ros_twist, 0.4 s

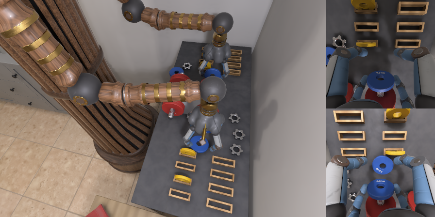R 599 -210 889, 0 -11 -99, -70 71 -8, 113, tips 0 -64 179, 64 0 179, 3 68 179, -68 -3 179. L 599 202 886, 0 11 -99, 70 71 8, 112, tips 0 64 179, 63 0 179, 3 -68 179, -68 3 179. Base. Camera 583 -547 1621, -21 50 -84, 96 26 -9

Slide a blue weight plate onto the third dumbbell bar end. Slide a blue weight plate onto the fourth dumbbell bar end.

right_twist: {linear: {x: 0.000, y: 0.017, z: 0.001}, angular: {x: -0.05, y: -0.01, z: -0.02}}
right_gripper: {position: 0.097}
right_thumb: {thumb_x: 0.000, thumb_y: 0.000, thumb_z: 0.000}
right_index: {index_x: 0.000, index_y: 0.000, index_z: 0.000}
right_middle: {middle_x: -0.004, middle_y: -0.006, middle_z: -0.004}
right_ring: {ring_x: 0.008, ring_y: 0.005, ring_z: -0.005}
left_twist: {linear: {x: -0.001, y: -0.018, z: 0.001}, angular: {x: 0.05, y: 0.00, z: 0.02}}
left_gripper: {position: 0.097}
left_thumb: {thumb_x: 0.000, thumb_y: 0.000, thumb_z: 0.000}
left_index: {index_x: 0.000, index_y: 0.000, index_z: 0.000}
left_middle: {middle_x: -0.004, middle_y: 0.006, middle_z: -0.003}
left_ring: {ring_x: 0.007, ring_y: -0.005, ring_z: -0.003}
cmd_vel: {linear: {x: 0.000, y: 0.000}, angular: {z: 0.000}}
